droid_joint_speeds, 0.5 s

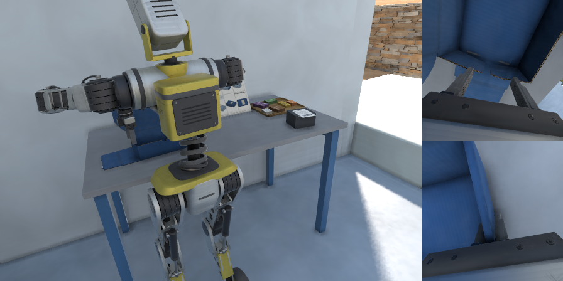R joints 79 38 -116 115 44 -66 95, 403 -139 18, 35 -1 -94, -2 -100 1, 10. L joints 81 36 -98 105 80 -79 -17, 409 125 90, -1 0 -100, -100 -6 1, 77. Torso joints 442. Base. Camera -783 275 575, 82 -39 -42, -46 -88 -8

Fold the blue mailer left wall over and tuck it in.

[0.01, 0.01, 0.01, 0.01, 0.01, 0.00, -0.01, 0.94, 0.05, 0.44, 0.10, 0.12, 0.09, -0.09, 0.90, 0.43, 0.003, 0.000, 0.000, 0.000]
